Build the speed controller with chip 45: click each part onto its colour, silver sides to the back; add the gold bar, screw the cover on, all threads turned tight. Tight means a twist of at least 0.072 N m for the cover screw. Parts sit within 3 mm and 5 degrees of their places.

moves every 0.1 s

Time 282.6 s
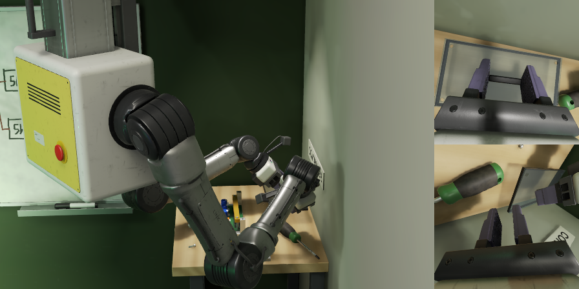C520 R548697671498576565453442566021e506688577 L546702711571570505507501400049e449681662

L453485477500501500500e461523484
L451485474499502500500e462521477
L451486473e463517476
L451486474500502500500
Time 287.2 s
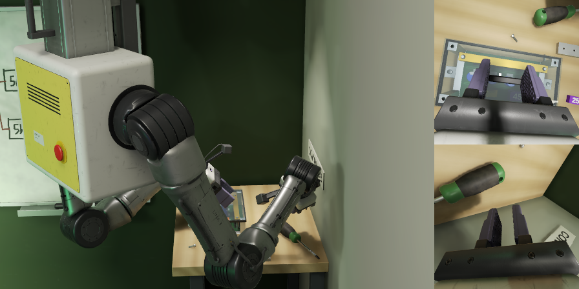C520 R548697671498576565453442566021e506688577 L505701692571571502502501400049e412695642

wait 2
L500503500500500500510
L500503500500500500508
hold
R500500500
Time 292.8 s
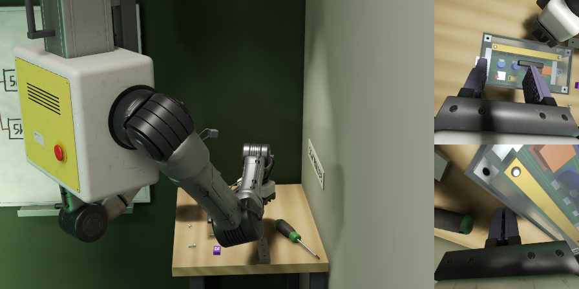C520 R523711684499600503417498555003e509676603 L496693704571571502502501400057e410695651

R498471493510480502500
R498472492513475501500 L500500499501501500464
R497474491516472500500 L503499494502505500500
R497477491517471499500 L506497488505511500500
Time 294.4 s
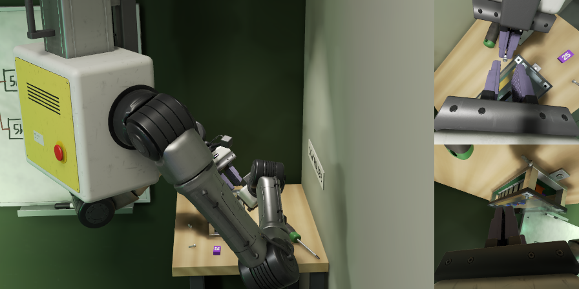C520 R519695672481572567427535441003e524680561 L510685676562571466427536441021e413693670

hold
hold
L503502499
L505505498
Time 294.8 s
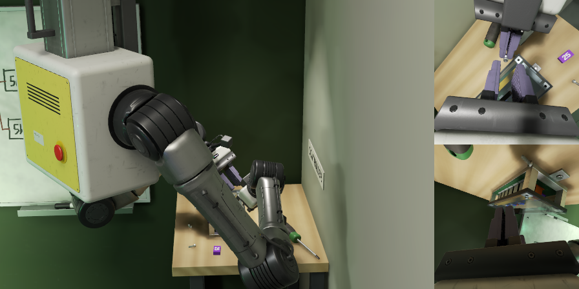C520 R519696672481572567427535441003e524680561 L510685676562571466428536441021e413693670

L508508497
L510510496
L510510496500501501500
L509509496
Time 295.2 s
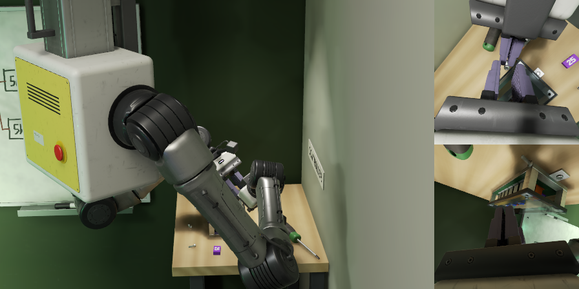C520 R519696672481572567427535441003e523680561 L514689675562571466427535442021e415693668

L506506497
L503504498
hold
hold
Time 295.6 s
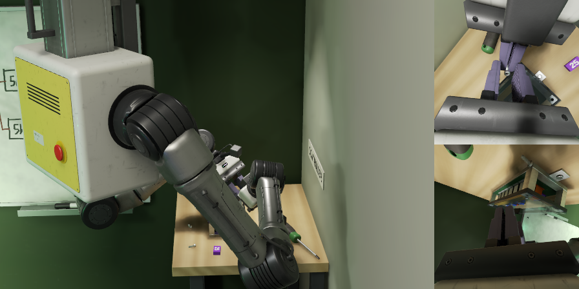C520 R519695672481572567427535441003e524680561 L515691674561571466427535442021e416693668

L500500500500500500479
hold
hold
hold
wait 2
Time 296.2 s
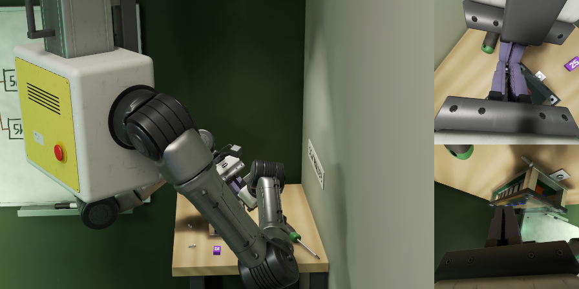C520 R519695672481572567427535441003e524680561 L515691674561571466427535442008e416693668

hold
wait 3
R500500500500499500513
hold
hold
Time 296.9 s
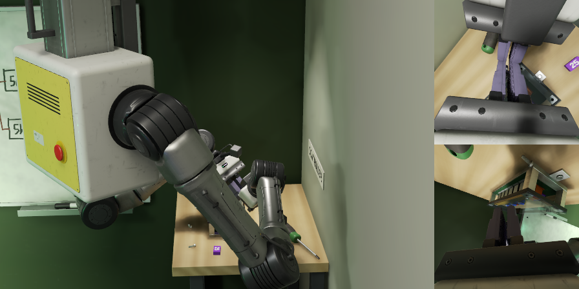C520 R519695672481572567428535441011e524680561 L515691674561571466427535442008e416693668

hold
hold
hold
R501498498 L499499501
R501495496 L497497501
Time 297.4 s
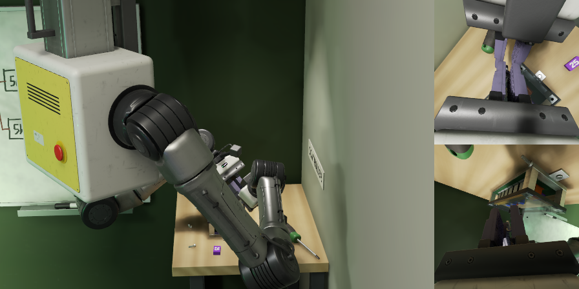C520 R519695671481572567428535441016e524680561 L515691674561571466427535442008e416693668

R501492492 L495495506500499502500
R499490487499498498500 L493494514501498506500
R492493484496494493500 L493496528504496513500
R481500485492489488500 L495502542507494522500
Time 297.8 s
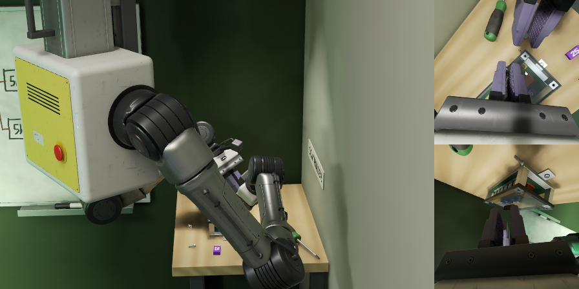C520 R517692666482576563433537436016e526679558 L512689682553580471425528440008e418692672

R469509487489484484505 L498507553509491528500
R462514487487480482500 L499508558510490531500
R459517486485478482500 L498508556511489531500
R458517486484477483500 L497509551512490528500
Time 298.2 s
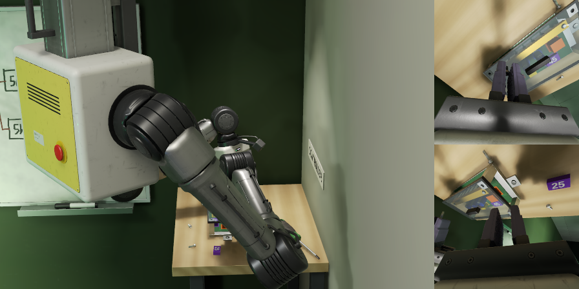C520 R501698660487590542464535413020e528677563 L513693705517598490427506432008e431683688

R458517486483476484500 L498511541511492522500
R458517486483475486500 L498514526507495514500
R459517486483475488500 L499514511503497506500e502495507
R460516485482475490500 L499511503501499502500
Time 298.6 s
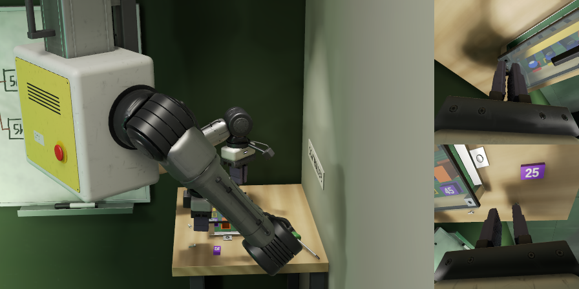C520 R484705655496599515503515401021e526676577 L512698714500600499432499427008e437677695

R466512488485479493500 L500507501
R477508493489485496500
R488505495494492498500e491502511
R495502497497497499500
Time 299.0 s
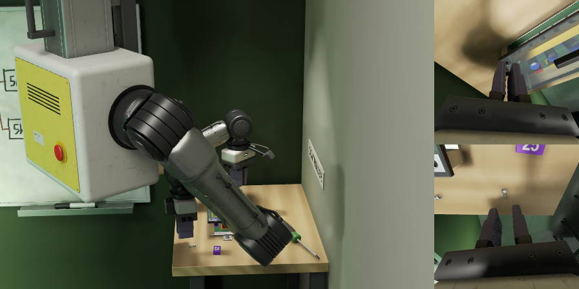C520 R475708652500600501522501402021e522676586 L512699714500600500432499427008e436677695

hold
hold
hold
L500501500
L500502499501500500500
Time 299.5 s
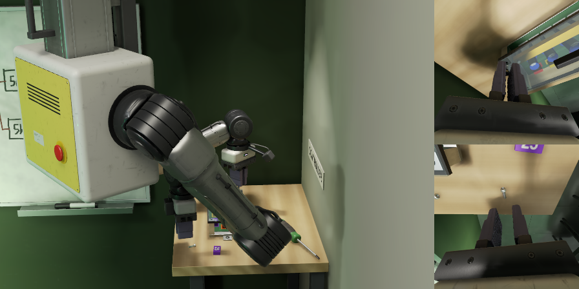C520 R475708652500600500522500402021e522676587 L512699714500600500432500427008e436677695

L501504500
L501505500
L500506500
L500506500
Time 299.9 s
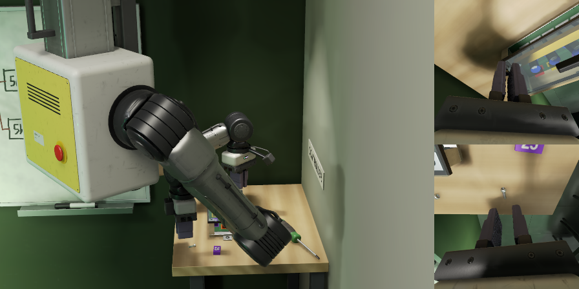C520 R475708652500600500522500402021e522676587 L512701714500600500432500427008e436677695

L500505500
L500503500
L500502500
hold
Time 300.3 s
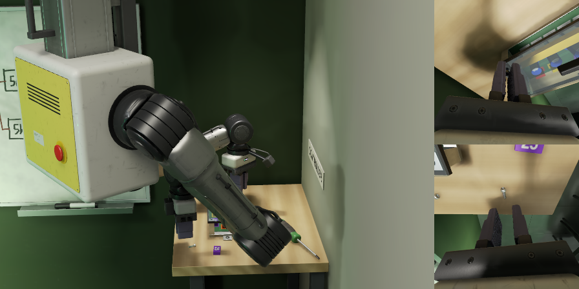C520 R475708652500600500522500402021e522676587 L512703714500600500432500427008e436677694

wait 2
L500501500
L500502500
L500503500
L500503500500504500500
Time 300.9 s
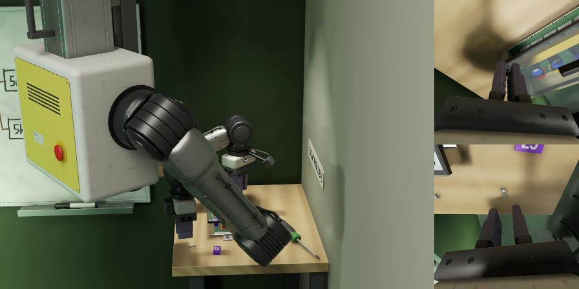C520 R475708652500600500522500402021e522676587 L512703714500600500432500427008e436678694

L500502500500522500500
L500501500500541500500
L500501500500552500500
R500500500 L500501500500554500500
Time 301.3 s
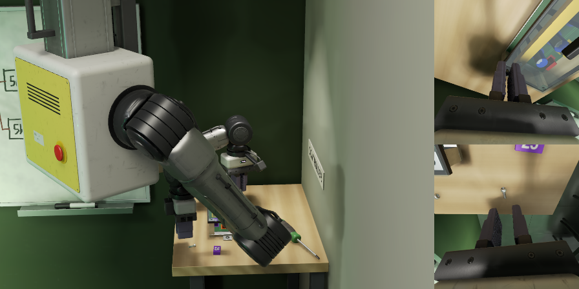C520 R475708652500600500522500402021e522676587 L512704714500600501406500467008e434675700

L500501500500555500500e493485524
L500501500500555500500
L500501500500555500500
L500501500500554500500
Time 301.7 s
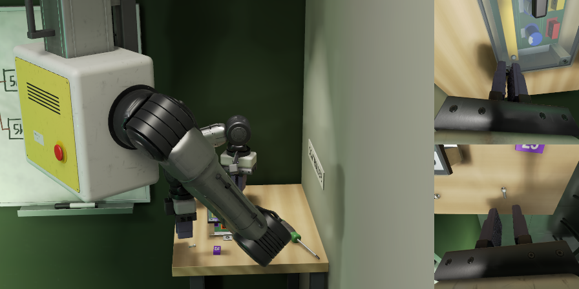C520 R475708652500600500522500402021e522676587 L512704714500600501410500543008e431669709

L500501500500554500500
L500501500500555501500
L500501500500555501500
L500501500500554500500
